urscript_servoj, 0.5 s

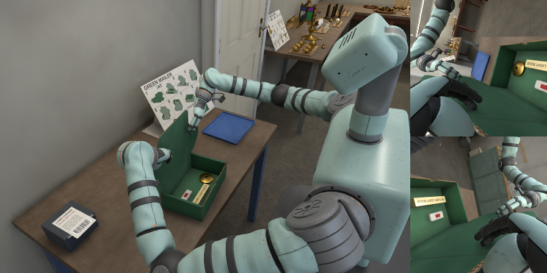R joints 61 49 -35 73 136 -92 -66, 579 -175 209, 34 26 -90, -38 92 12, 56, tips 12 5 104, 18 73 105, 3 74 106. L joints 55 35 -27 91 106 -86 -39, 554 74 209, 39 -18 -90, 19 98 -12, 57, tips 12 -5 104, 18 -76 106, 4 -73 105. Torso joints 256. Base. Camera 105 578 804, 39 -71 -58, -88 -48 0
servoj([1.0682, 0.8473, -0.6077, 1.2752, 2.3671, -1.6092, -1.1467]) # right
rq_move(77) # right
set_thumb([0.012, 0.005, 0.104]) # right
set_index([0.018, 0.073, 0.105]) # right
set_middle([0.003, 0.074, 0.106]) # right
servoj([0.9572, 0.6192, -0.4649, 1.5879, 1.8543, -1.5018, -0.6776]) # left
rq_move(76) # left
set_thumb([0.012, -0.005, 0.104]) # left
set_index([0.018, -0.076, 0.106]) # left
set_middle([0.004, -0.073, 0.105]) # left
set_torso([0.256])
set_base([0.000, 0.000, 0.0000])

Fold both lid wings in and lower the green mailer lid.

servoj([0.8804, 0.9990, -0.5994, 1.7241, 1.8243, -1.0414, -0.5904]) # right
rq_move(121) # right
set_thumb([0.013, 0.011, 0.104]) # right
set_index([0.018, 0.065, 0.105]) # right
set_middle([0.003, 0.067, 0.105]) # right
servoj([0.8213, 0.5891, -0.4846, 1.9129, 1.2264, -1.3776, 0.0392]) # left
rq_move(114) # left
set_thumb([0.013, -0.011, 0.104]) # left
set_index([0.017, -0.070, 0.106]) # left
set_middle([0.003, -0.066, 0.105]) # left
set_torso([0.255])
set_base([0.000, 0.000, -0.0001])
